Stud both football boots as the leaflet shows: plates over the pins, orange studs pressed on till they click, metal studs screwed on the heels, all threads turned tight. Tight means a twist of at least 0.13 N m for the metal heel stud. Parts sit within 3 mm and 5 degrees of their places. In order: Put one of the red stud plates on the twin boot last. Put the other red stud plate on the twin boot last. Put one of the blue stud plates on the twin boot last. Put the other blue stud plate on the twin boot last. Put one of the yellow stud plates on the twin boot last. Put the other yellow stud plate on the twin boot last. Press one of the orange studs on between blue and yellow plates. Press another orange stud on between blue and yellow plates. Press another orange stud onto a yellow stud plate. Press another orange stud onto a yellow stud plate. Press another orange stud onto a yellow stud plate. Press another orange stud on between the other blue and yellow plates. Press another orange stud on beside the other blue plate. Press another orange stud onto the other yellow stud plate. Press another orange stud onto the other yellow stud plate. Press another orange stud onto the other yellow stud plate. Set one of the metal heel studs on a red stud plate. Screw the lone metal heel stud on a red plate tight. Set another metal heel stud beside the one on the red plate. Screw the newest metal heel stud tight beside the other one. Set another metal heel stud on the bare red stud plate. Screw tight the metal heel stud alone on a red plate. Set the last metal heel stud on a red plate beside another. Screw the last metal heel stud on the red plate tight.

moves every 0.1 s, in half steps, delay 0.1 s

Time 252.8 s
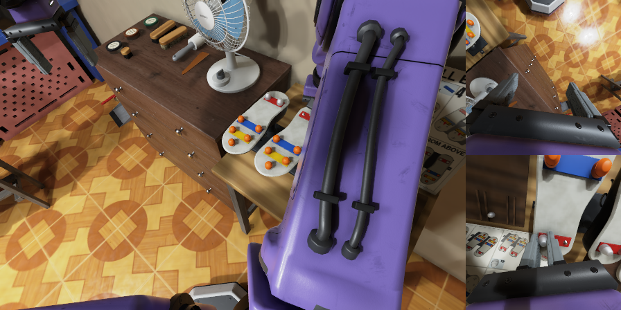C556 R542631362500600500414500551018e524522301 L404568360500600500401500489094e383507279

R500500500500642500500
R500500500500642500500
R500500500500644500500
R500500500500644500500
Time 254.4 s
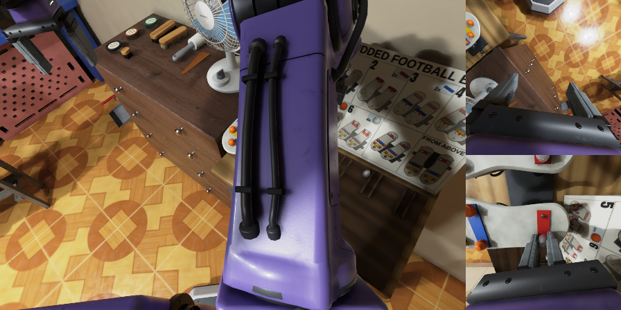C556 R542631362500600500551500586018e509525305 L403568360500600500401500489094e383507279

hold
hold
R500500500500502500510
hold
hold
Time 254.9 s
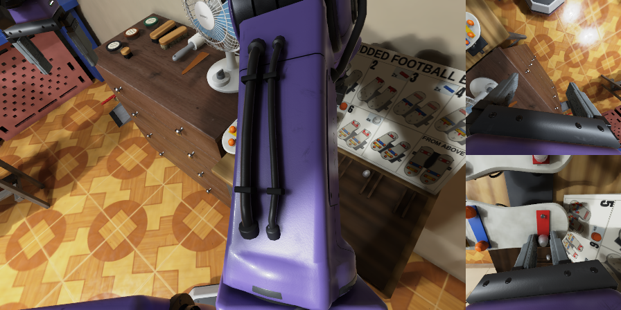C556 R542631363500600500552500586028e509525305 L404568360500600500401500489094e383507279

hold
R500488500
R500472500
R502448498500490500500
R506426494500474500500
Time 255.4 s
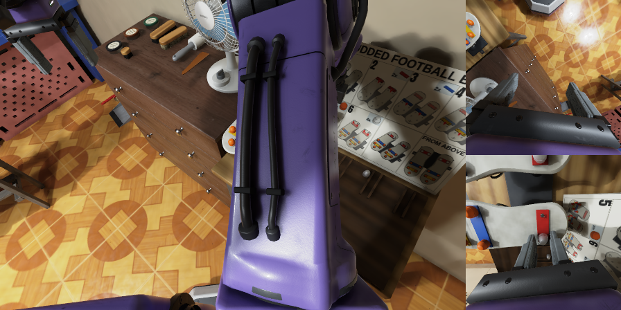C556 R542628363500600500551500586028e509523304 L404568360500600500401500489094e383507279

R521424484500448500503
R544444469500422500500
R559476458500402500500
R568506455500390500500
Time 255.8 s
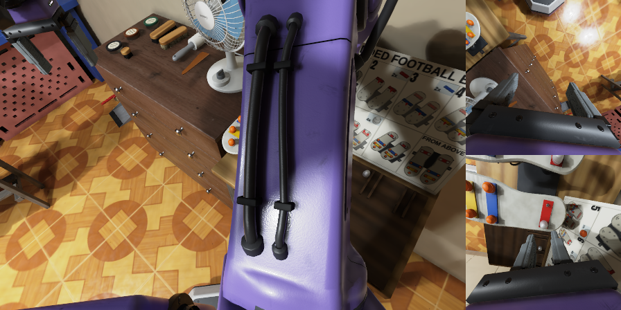C556 R547618359500600500518500598031e514515298 L403568360500600500401500489094e383507279

R563526459500386500500
R557536462500384500500
R551540466500384498500
R549544466500384498500
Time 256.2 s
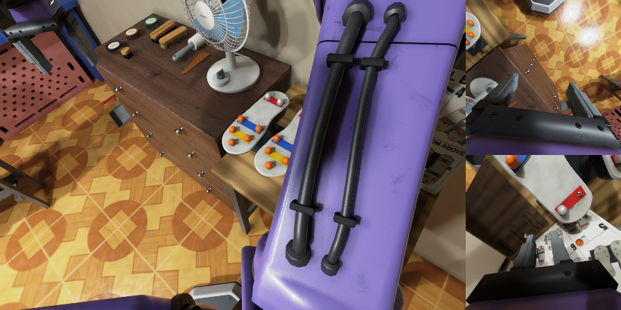C556 R557623353500600500457500590031e526515295 L404568360500600500401500489094e383507279

R545546467500384498500
R544546469500384500500
R542548471500384500500
R542550473500386498500
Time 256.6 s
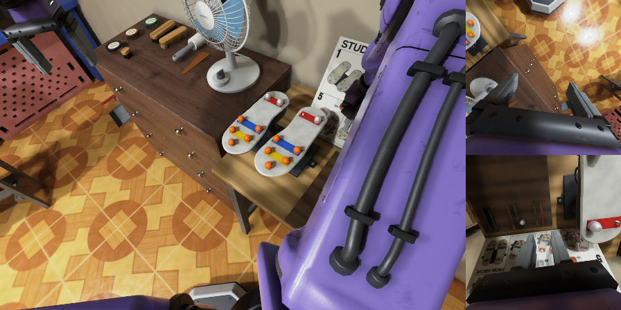C556 R564630348500600500412500547031e538518291 L404568360500600500401500489094e383507279

R540554473500386498500
R540556475500386498500
R538562475500384500500
R540568475500384500500
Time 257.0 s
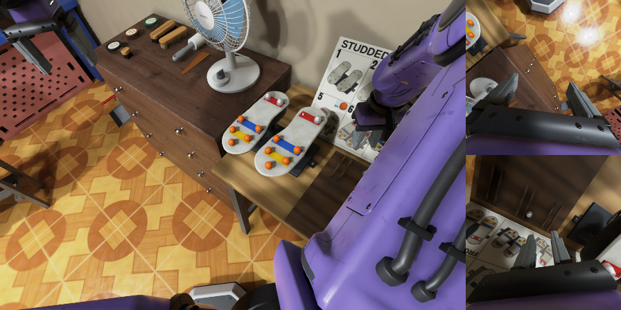C556 R570639344500600500401500486031e548525288 L403568360500600500401500489094e383507279

R534568477500396500500
R528558480500416498500
R521558484500434498500
R519570487502442498500
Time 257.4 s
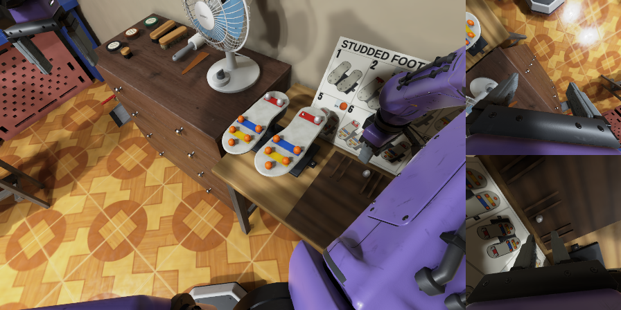C556 R575648340500600499418500442031e555532285 L404568360500600500401500489094e383507279

R515570489500452500500
R511550493
hold
hold
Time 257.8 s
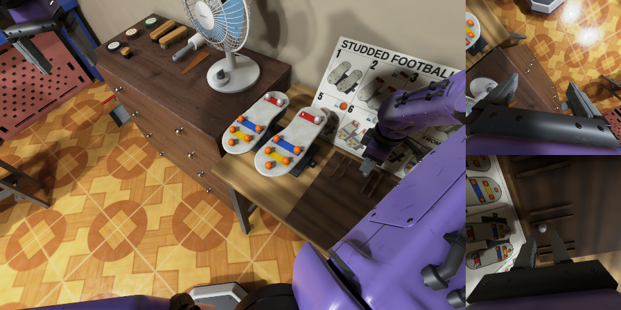C556 R577658339500600499435499424031e558541285 L404568360500600500401500489094e383507279

hold
hold
hold
hold
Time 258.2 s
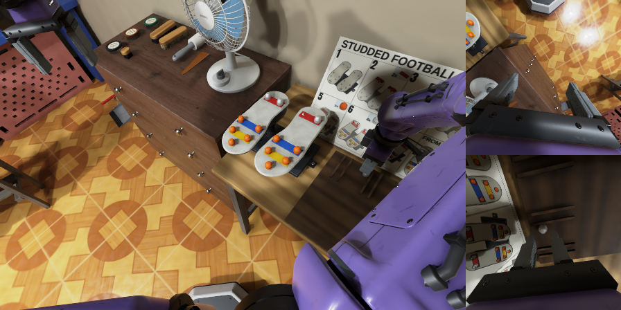C556 R577658339500600500435500424031e558541285 L403568360500600500401500489094e383507279

R498514500500498500500
R498526500
R498538500
R500542500
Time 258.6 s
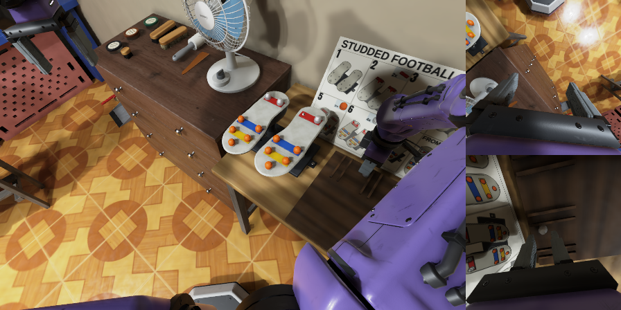C556 R577661339500600499436500423031e558543286 L404568360500600500401500489094e383507279

R500538500
R500530498
R500518500
hold
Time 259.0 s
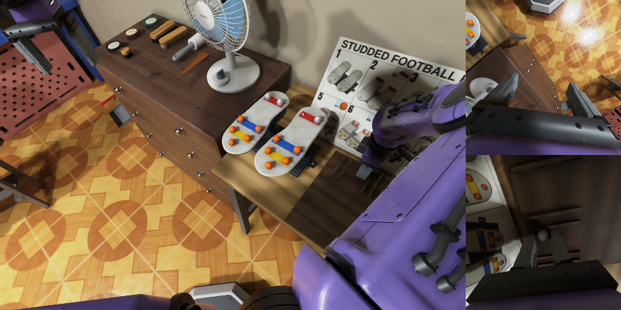C556 R577666339500600499436499423031e558547288 L404568360500600500401500489094e383507279

hold
R500502500502500500469
hold
hold
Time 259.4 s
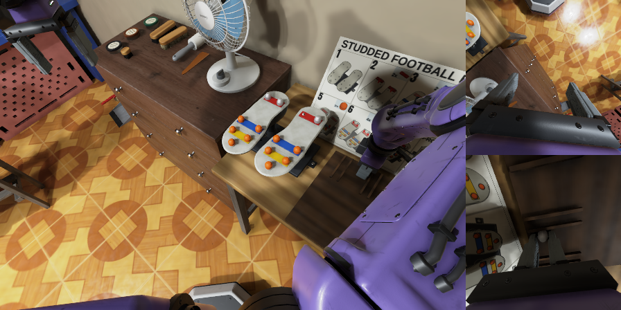C556 R577667339500600500436500423017e558548288 L404568360500600500401500489094e383507279

hold
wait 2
R498482500e505488492
R498462500500498500500e507474487
R494436504500488500500e508454477
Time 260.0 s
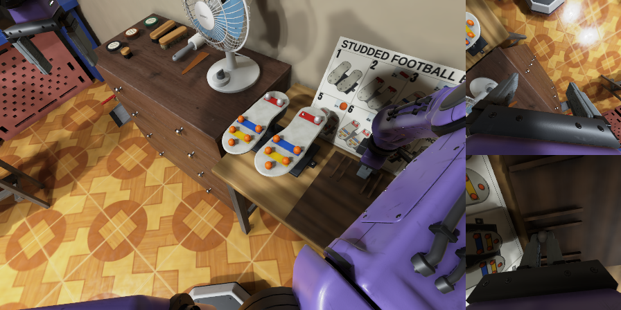C556 R577667339500600500436500423017e558548288 L404568360500600500401500489094e383507279

R492416505498472500500e506442470
R481400509498444500500e511442465
R475394514498420498500
R466398519498402498500
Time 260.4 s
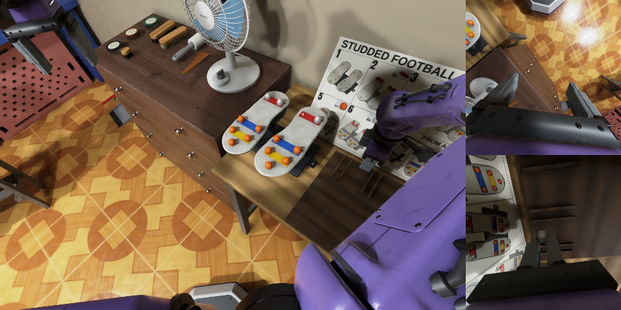C556 R575653340500600500451500413017e560537282 L404568360500600500401500489094e383507279

R462408523498394500500
R458418527500392500500
R454428529500392500500
R449438532500392500500
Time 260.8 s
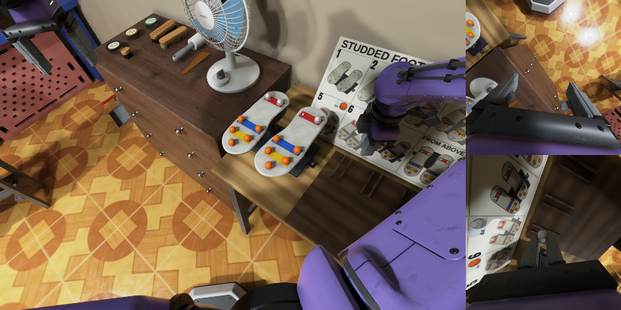C556 R569639344500600500506500400017e561532277 L404568360500600500401500489094e383507279

R447444534500392500500e504502494
R443450536500392500500e502506502
R441456538500392500500e497508510
R437460541500392500500e490506519
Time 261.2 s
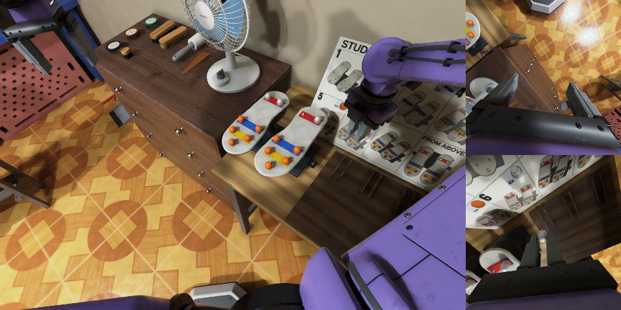C556 R562630349500600500555500416017e562532276 L404568360500600500401500489094e383507279

R433464543500392500500e484506527
R424470548500392500500e477506534
R420474550500396500500e473506540
R428482547500412500500
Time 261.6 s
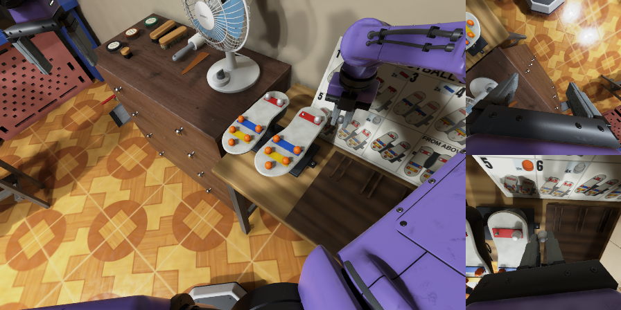C556 R552625355500600500592500461017e560533280 L404568360500600500401500489094e383507279

R437488539500430500500
R437492539502446500500
R431494543502454500500
R445496534502468500500
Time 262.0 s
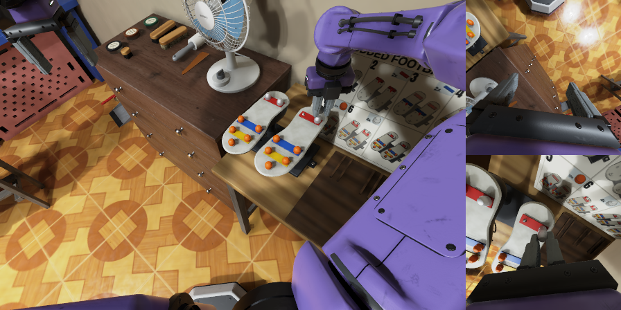C556 R540622363500600500600500507017e553534288 L404568360500600500401500489094e383507279

R464500521
hold
R496500502500498502500
hold
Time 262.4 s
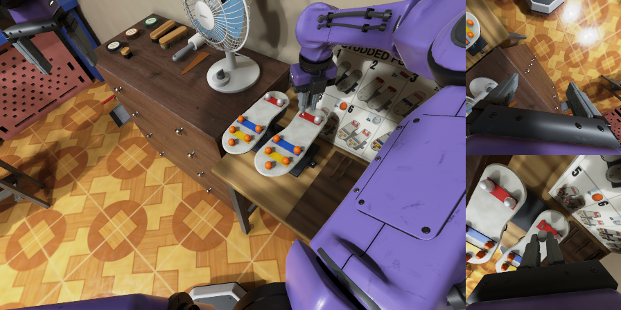C556 R534622367501600500598499518017e550534291 L403568360500600500401500489094e383507279

hold
hold
R500514504
R500528506
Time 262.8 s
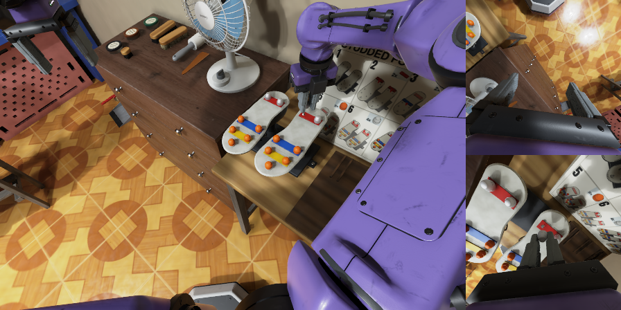C556 R534622367500600500598500518017e550535291 L404568360500600500401500489094e383507279

R500538504
R500536502
R500530500
R500520500
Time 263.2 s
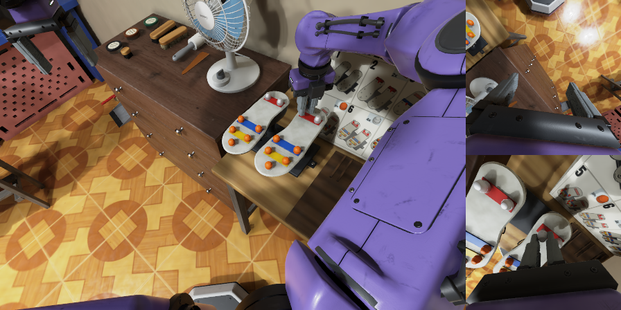C556 R534627367500600500598500518017e550536293 L404568360500600500401500489094e383507279

R500516500
R500512500
hold
R500504500
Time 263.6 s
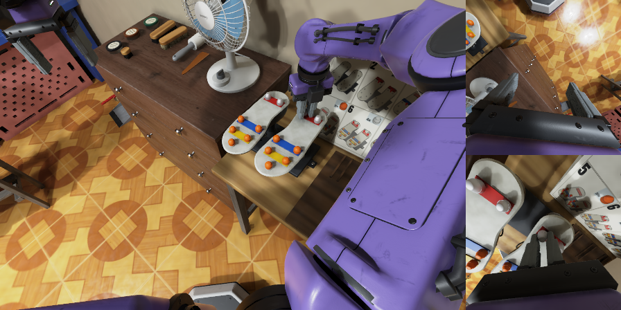C556 R534630367500600500598500518017e549538294 L404568360500600500401500489094e383507279

hold
hold
R496502500500546500500
R494504500500592500500
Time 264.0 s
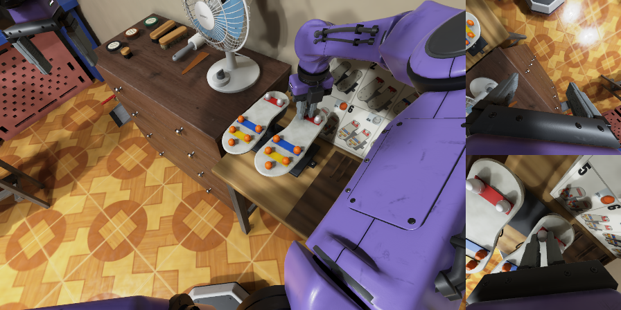C556 R534630367500600500598500518017e549538294 L404568360500600500401500489094e383507279

R490504501500630500500
R490504503500644500500
R492504505500650500500e463476515
R492504505500652500500
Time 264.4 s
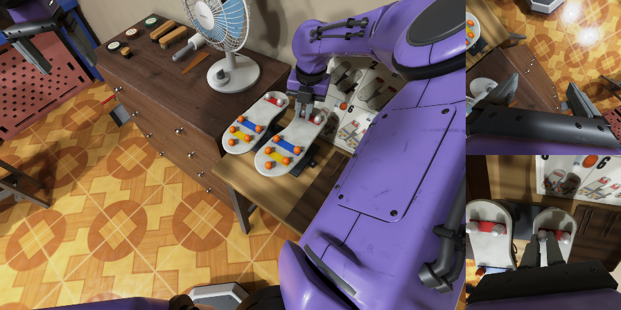C556 R532630368500600500583500445017e544533296 L403568360500600500401500489094e383507279

R493504508500652500500
R495504510500652502500
R497504510500652502500
R499502510500652502500
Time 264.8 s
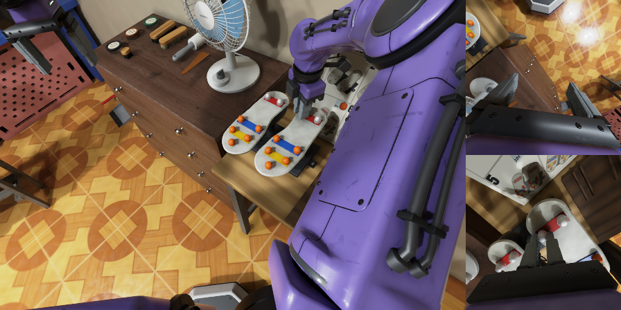C556 R531630369500600500516500401017e537530299 L403568360500600500401500489094e383507279

R501504510500652500500
R503504508500652500500
R505504508500652500500
R508504507500652500500
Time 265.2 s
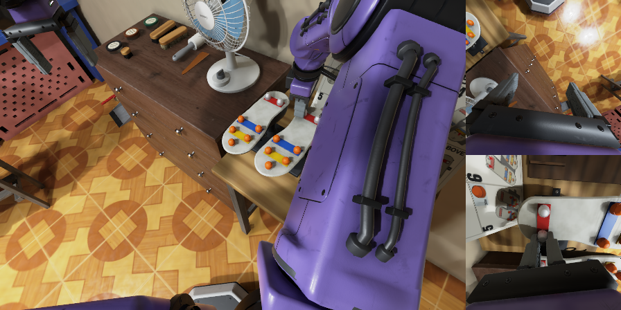C556 R532630371500600500439500421017e529528301 L404568360500600500401500489094e383507279

R510504505500652500500
R510502503500652500500
R510502501500652500500
R510504499500652502500
